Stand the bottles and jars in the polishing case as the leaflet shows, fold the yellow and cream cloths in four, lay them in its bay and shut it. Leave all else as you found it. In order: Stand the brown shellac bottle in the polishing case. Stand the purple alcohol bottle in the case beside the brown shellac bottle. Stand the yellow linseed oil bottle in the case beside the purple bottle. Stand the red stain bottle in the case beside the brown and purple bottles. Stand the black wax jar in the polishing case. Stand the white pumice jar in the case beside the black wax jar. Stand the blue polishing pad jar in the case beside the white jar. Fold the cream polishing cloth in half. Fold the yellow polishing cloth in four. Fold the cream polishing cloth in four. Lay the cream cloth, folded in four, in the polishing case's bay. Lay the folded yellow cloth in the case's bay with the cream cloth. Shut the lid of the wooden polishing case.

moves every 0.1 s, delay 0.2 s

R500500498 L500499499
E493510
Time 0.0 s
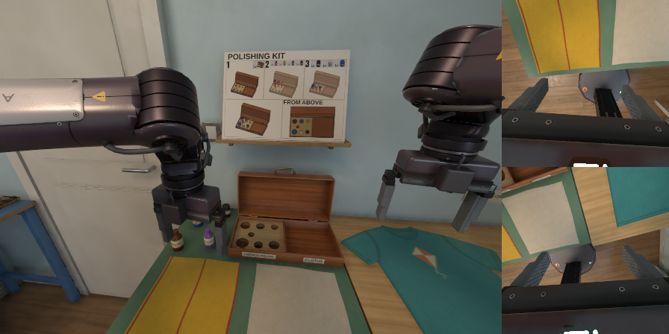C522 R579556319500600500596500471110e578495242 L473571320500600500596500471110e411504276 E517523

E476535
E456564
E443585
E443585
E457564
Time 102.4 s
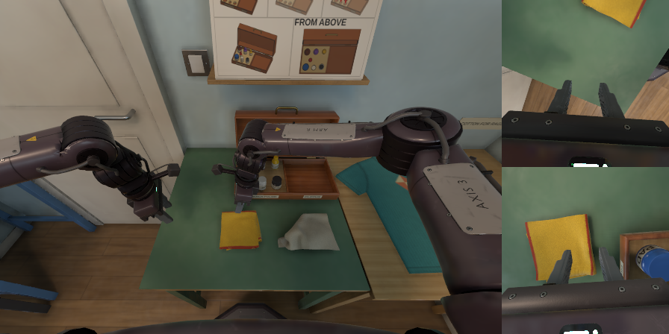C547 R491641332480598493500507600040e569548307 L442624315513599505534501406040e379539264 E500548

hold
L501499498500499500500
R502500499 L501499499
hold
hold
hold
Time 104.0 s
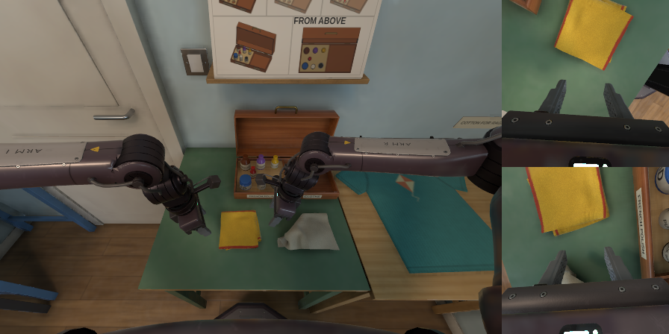C547 R522640321474597499511504599056e603547293 L471629310519598508538501408056e391537283 E500548

R550499482502508503500e538500447 L549508490502497496500e537507528
R551499482502508503500 L549508490502498495500e539508525
R550498482502507502500 L548508490502498495500e541509522
R549498482501507502500 L547509490502497495500
R547499482501507503500 L545508491502497496500
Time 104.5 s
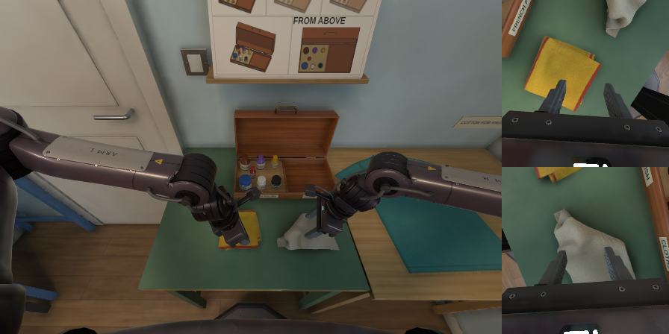C547 R549639312468595507525501597056e626548264 L498634305526596513542500409056e410542299 E500548

R543499484502506502500 L540508492502498496500
R532502488501505501500 L529508494502499497500
R519504492500503501500 L517508496501499498500
R508503497 L507505498
hold
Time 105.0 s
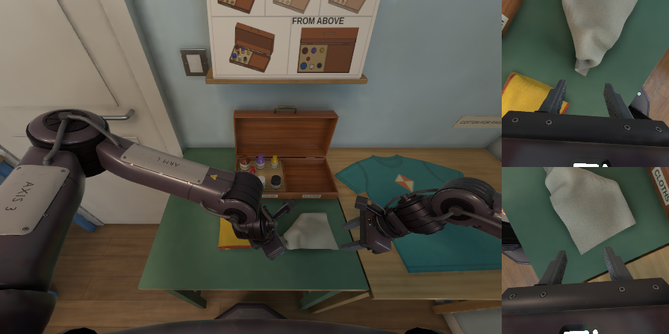C547 R573639304465593513536500593056e632552233 L521639301532593517546501411056e430549307 E500548

hold
hold
hold
R500499499
hold
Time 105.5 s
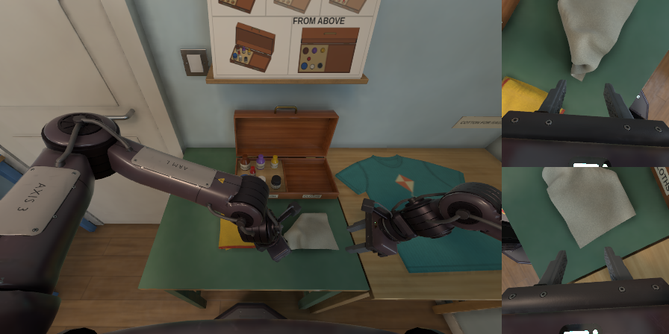C547 R575640303465593514537500593056e632552231 L523641300533593517547500412056e433551307 E500548

R499499499 L498499499
hold
hold
hold
R498501500500498499475 L500502501500503501489
R496503501500496497500 L501506502499507504500e509498502
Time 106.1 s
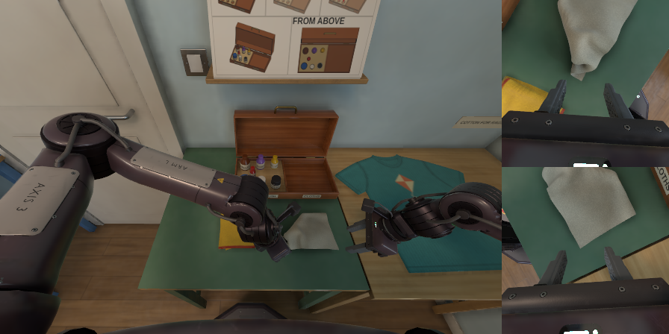C547 R575640303465593514537500593056e632552231 L523640300533593517547500411056e433550307 E500548

R494505501500494496500 L502509504498510506500e515495503
R494507501499493495500 L504511506498513507500
R493508502499492494500 L504512506498514508500
R492508502499490494500 L503512506498514509500
R492507502499490494500 L503511506498514509500
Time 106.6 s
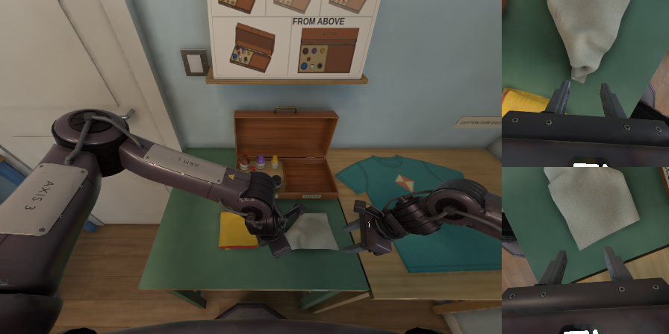C547 R573643304469595510529499596056e632552238 L524645303527596511533501406045e438549308 E500548

R492508502499490493500 L503512505498513508500
R492509502499490493500 L501516503498509505500
R492509502499491494500 L499518501499504502500
R493508501499492495500 L499513500
R495509501500494496500 L499506499501500500492
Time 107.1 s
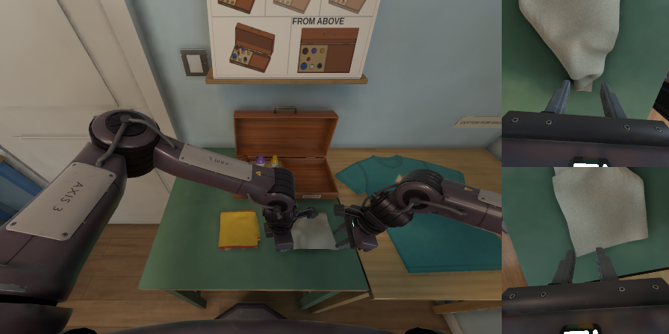C547 R569648305480598503511499599031e630551253 L526652306514599501509500400045e450550308 E500548

R496512500500496497500
R498513500 L498502499500500500485
R499509500e497499508
R499505499500500500490e498498505 L497502500500499500484
R499502500500500500490 L497502500
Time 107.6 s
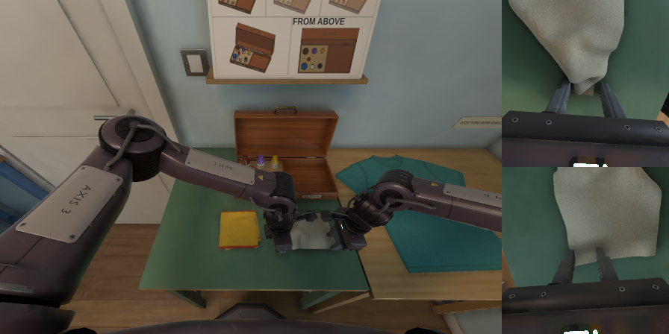C547 R567655306486599500501500600031e627552262 L526656306514599501508500400038e451552308 E500548

R499502501500500500490 L496502499500500500490
R499502502
R500502501499500500490 L496502500500500500493
R500502502499500500490 L495502500500500500493
R500502503500500500494
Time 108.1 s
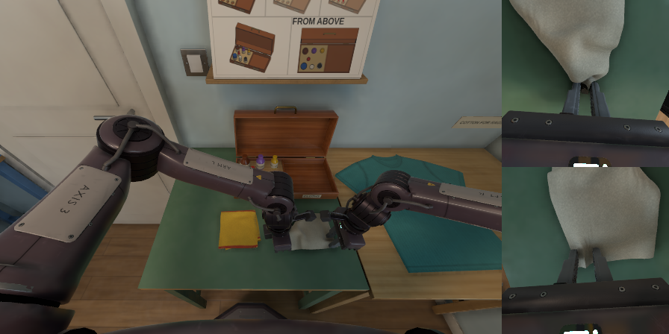C547 R567655307486599501500499600021e626551264 L526656306514599501508500400014e450552308 E500548

R500502504500500500494 L495502499
R499502503 L495502499
R499502502
hold
hold
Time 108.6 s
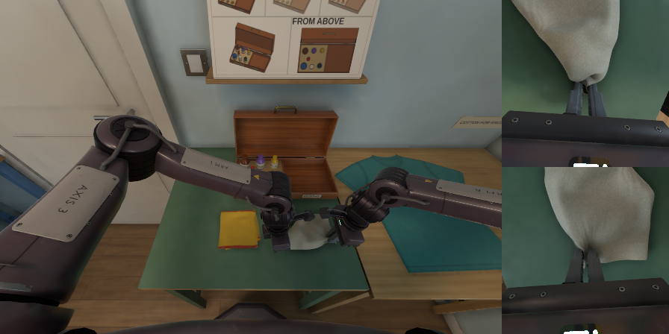C547 R567655309486599500500500600006e625551265 L525655306515599501508500400008e449552308 E500548

hold
R500494499 L496494501
R500485500 L497485502e499487501
R499478501500500501500 L500477503500500499495
R500474501 L501474503501501499500
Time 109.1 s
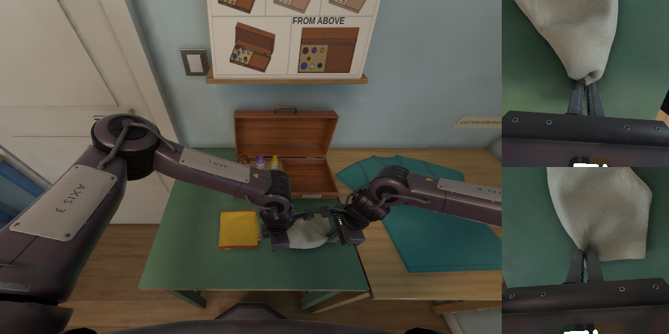C547 R568653309486599500500500600005e625551265 L524654306514599501508500400005e449552308 E500548

R500473501500500502500 L500472505501501498500
R500472502500500503490 L501472507500502497500
R501473504 L500472508500502497500
R501474504500500502500 L500473508500502497500
R500477502500500503500 L500477506500502498500
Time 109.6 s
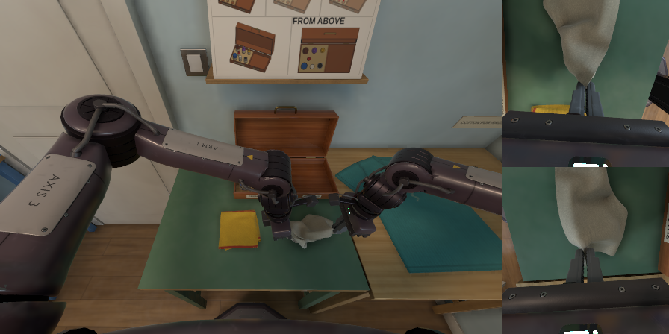C547 R568639311482598500500500600005e628548260 L525639310518598501506500400003e445543308 E500548

R499481502 L500483503500502498500
R500489500500500501500 L501490501
hold
hold
hold
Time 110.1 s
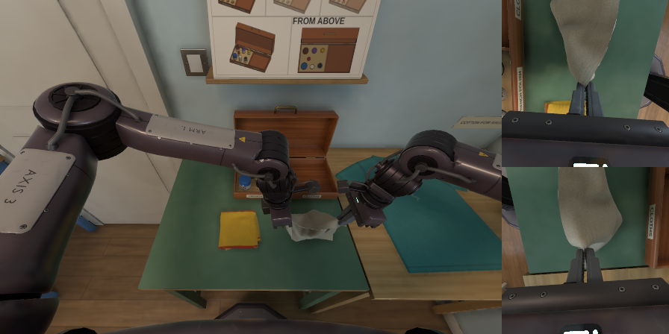C547 R569630312479598500500500600004e629546257 L526630312521598501503500400003e441539307 E500548

hold
hold
hold
hold
R497500499
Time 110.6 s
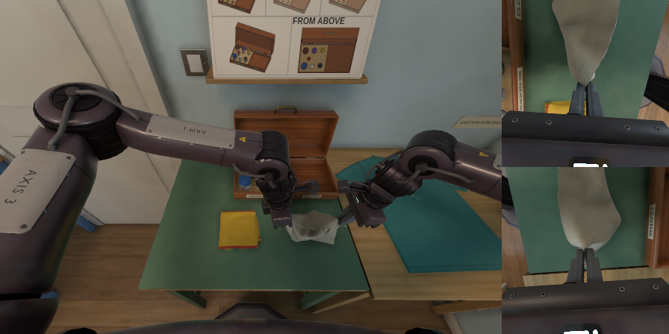C547 R569630312479598500500500600004e629546256 L526630312521598501503500400003e441539307 E500548

hold
hold
hold
hold
hold
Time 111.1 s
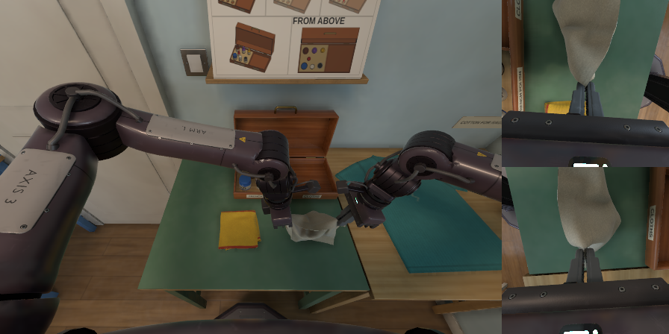C547 R568630312479598500500500600004e629546257 L526630312521598501503500400003e441539307 E500548

hold
hold
hold
R500490501500500502500 L499490501500500498500e496494499
R500480503500500503500 L499481503500500497500e491489498
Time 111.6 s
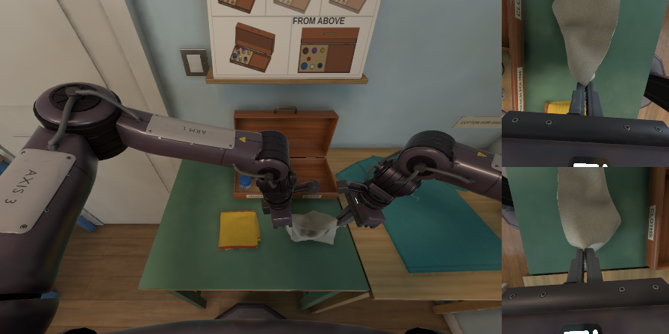C547 R568630312479598500500500600004e629546257 L526630312521598501503500400003e441539307 E500548

R501472505500500505500 L500472505500501495500
R501466507500500507500 L500466506500502493500
R502463507500500507500 L500463507500502493500
R501463508500500507500 L500463508500501493500
R501464510500500507500 L501464510500501493500
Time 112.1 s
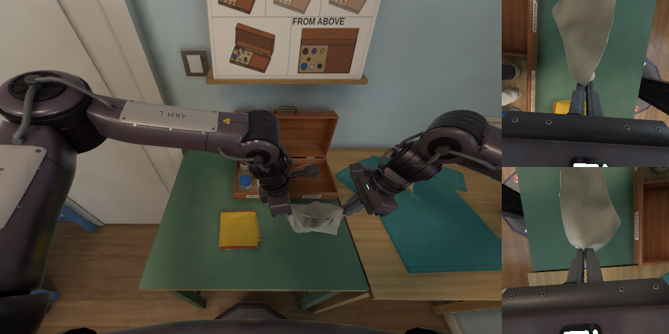C547 R569617315470595500500500600004e629545254 L526617315530596500501500400003e435534306 E500548

R501464512500500507500e498490504 L501465512500501493500e487489494
R501465515500500506500e496486507 L500465515500500493500e488489494
R501466517500500506500e495483510 L500466517500500493500e490492495
R501468518500500506500e494482511 L500468518500500493500
R501470518500500506500e493481511 L500470517500500494500
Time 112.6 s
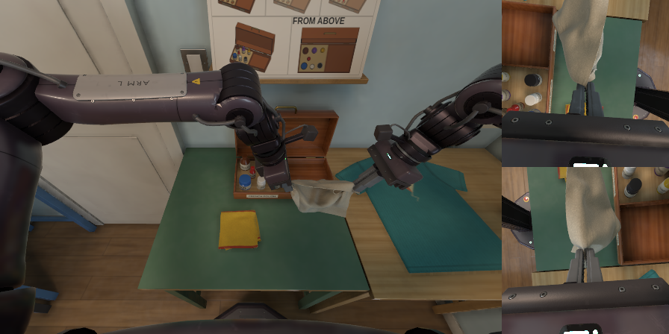C547 R570597322458591500500500600004e629541254 L527598322542591500500500400003e426528302 E500548

R500476514500500505500e493482509 L500475514501500495500
R500482509501500503500e494485506 L500482509501500497500
R500490503e496491504 L500491504500500498500
hold
hold
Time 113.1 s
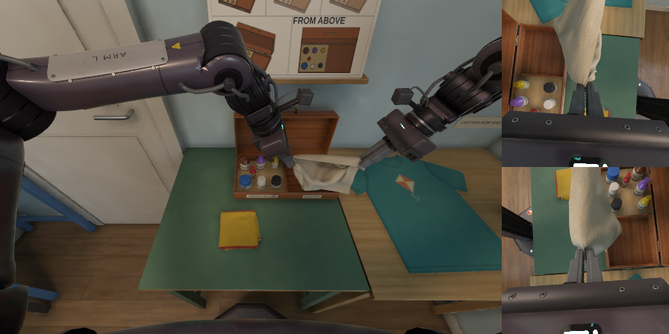C547 R571585330450587500500500600004e626531257 L527585330550587500500500400003e423525300 E500548

hold
hold
R498499499
L498500498
hold
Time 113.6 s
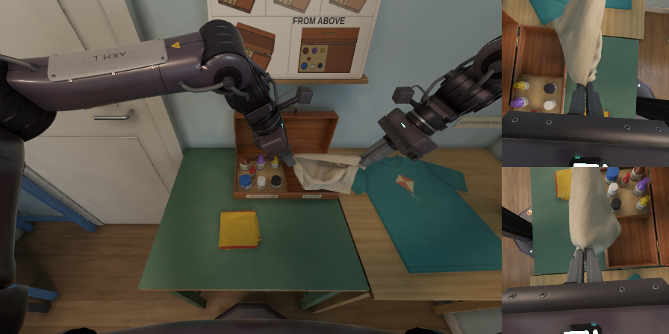C547 R571585330450587500500500600004e626531258 L527585330550587500500500400003e423525300 E500548

hold
hold
hold
hold
hold
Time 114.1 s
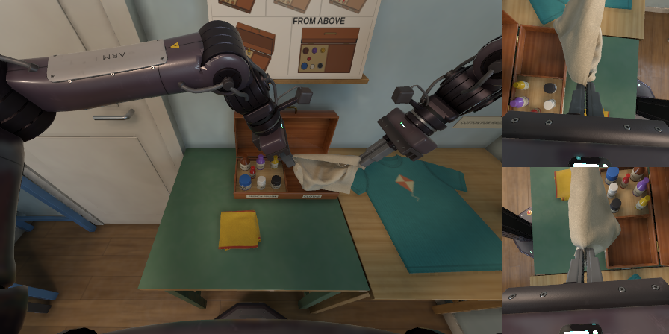C547 R571585330450587500500500600004e626531258 L527585330550587500500500400003e423525300 E500548

R499509493500500499500 L499507494500500502500
R498520486500500497500 L498517488500500503500
R498529480500500495500 L499526482500500504500
R497534476500500493500 L498531479501500505500
R497537474500500493500 L498533478501500506500
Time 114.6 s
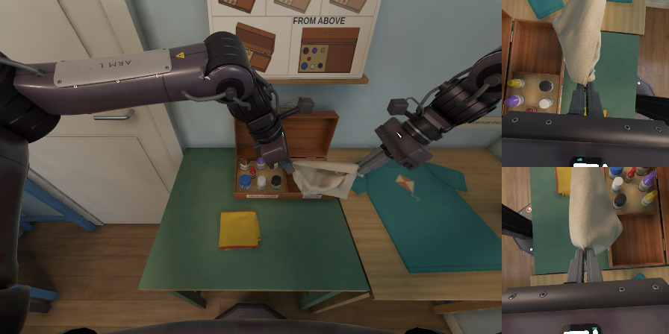C547 R571591327453588500500500600004e627533256 L527590327547588500500500400003e423526301 E500548

R497537475500500493500 L498534477500500507500
R497537475500500493500 L499534477500500507500e515507506
R497537474500500493500 L499534477500501506500e516506505
R498537475500500492500 L498533477500500506500
R498538478500500492500 L499533478500500507500
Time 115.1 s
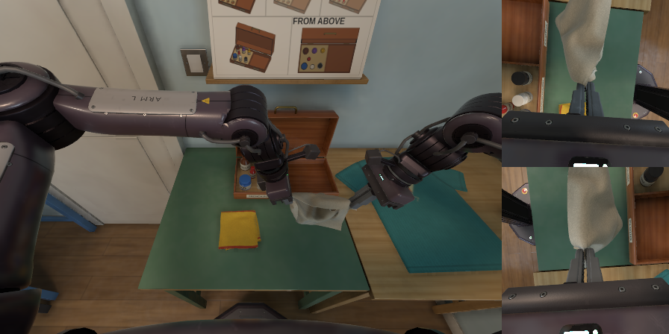C547 R570612313465594500500500600004e630541249 L527609315536593500500500400003e428531304 E500548

R498539491500500493500 L500535483500500507500
R499540505500501493500 L500537489500500507500
R499539516500500494500 L500537501500500507500
R499537522501500495500e487504536 L501536511500500506500e523514503
R499534526501500496500e485506536 L502534517500500505500e523513502
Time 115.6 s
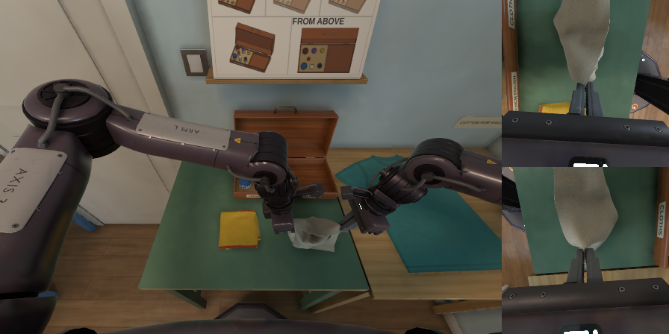C547 R569634309478598499501501600004e629544254 L527629307524597500500500400003e439537307 E500548

R499532526501500496500e483504536 L503530519501500504500e522513501
R499525522501500497500 L502522516501500504500
R499518515501500498526 L501515512
R499509507 L500507505500500501500
hold
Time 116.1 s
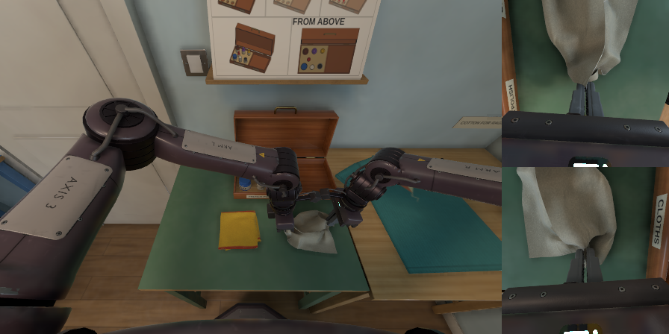C547 R569652322485599500500500600004e622546271 L529646316514599500500500400003e451545307 E500548

L499499499
R500499499
hold
hold
hold
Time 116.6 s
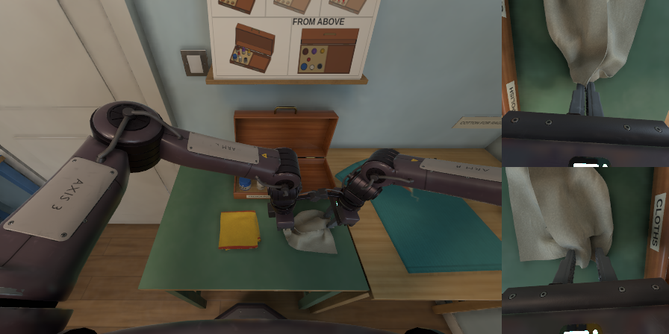C547 R569653324486599500500500600030e620547274 L529647317514599500500500400003e453546307 E500548

R499497499
R499488499
R499479498
R498474491
R497475482
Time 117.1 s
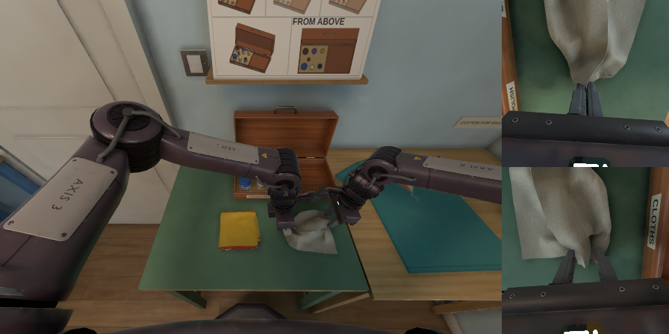C547 R569650323485599501500499600030e621546273 L529647317514599500500500400003e453546307 E500548

R496482471
R495490465
R495495468
R496496477
R498498487
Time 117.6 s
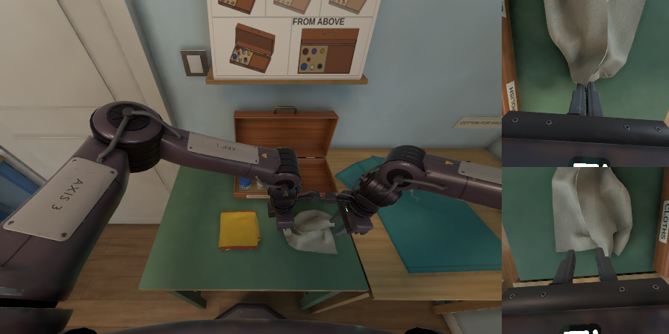C547 R568641311485599501500499600030e626545263 L529647317514599500500500400003e453546308 E500548

hold
hold
hold
hold
hold
